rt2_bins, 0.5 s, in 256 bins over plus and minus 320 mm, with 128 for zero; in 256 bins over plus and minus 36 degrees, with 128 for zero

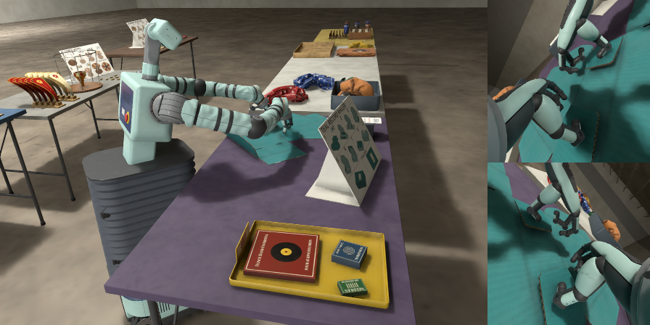R 690 -77 18, 11 8 -99, 80 58 14, 29, tips 12 11 91, 13 67 92, 5 37 63. L 692 22 18, 11 -8 -99, -80 59 -14, 28, tips 13 -11 90, 13 -67 91, 5 -37 62. Base. Camera -257 -1576 698, 38 82 -43, 89 -45 -6

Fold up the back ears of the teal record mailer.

0 128 128 129 128 128 128 165 128 128 128 128 128 128 128 128 128 128 128 129 128 128 127 165 128 128 128 128 128 128 128 128 128 128 128 128
